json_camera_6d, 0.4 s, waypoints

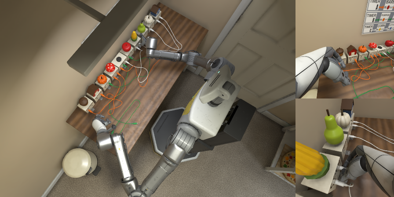R -54 -429 1675, -63 18 75, 52 -63 58, 0, tips 18 40 122, 19 61 123, 7 48 68, -12 47 60. L -263 124 1318, 25 -19 95, 84 53 -11, 5, tips 17 -36 122, 18 -66 124, 7 -47 80, -11 -44 72. Base. Camera 1513, 6 -29 -96
{"right": {"position": [-0.054, -0.429, 1.675], "rotation": [-0.577, -0.758, -0.304, 0.518, -0.628, 0.581], "gripper": 0.000, "thumb": [0.018, 0.040, 0.122], "index": [0.019, 0.061, 0.123], "middle": [0.007, 0.048, 0.068], "ring": [-0.012, 0.047, 0.060]}, "left": {"position": [-0.263, 0.124, 1.318], "rotation": [0.479, -0.828, -0.293, 0.843, 0.527, -0.110], "gripper": 0.005, "thumb": [0.017, -0.036, 0.122], "index": [0.018, -0.066, 0.124], "middle": [0.007, -0.047, 0.080], "ring": [-0.011, -0.044, 0.072]}, "base": [0.000, 0.000, 0.000]}

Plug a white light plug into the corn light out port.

{"right": {"position": [-0.055, -0.430, 1.675], "rotation": [-0.578, -0.758, -0.302, 0.519, -0.627, 0.581], "gripper": 0.000, "thumb": [0.021, 0.062, 0.111], "index": [0.023, 0.041, 0.111], "middle": [0.007, 0.048, 0.068], "ring": [-0.012, 0.047, 0.060]}, "left": {"position": [-0.263, 0.124, 1.318], "rotation": [0.480, -0.828, -0.291, 0.843, 0.527, -0.109], "gripper": 0.004, "thumb": [0.018, -0.036, 0.122], "index": [0.019, -0.066, 0.124], "middle": [0.007, -0.047, 0.080], "ring": [-0.011, -0.044, 0.071]}, "base": [0.000, 0.000, 0.000]}
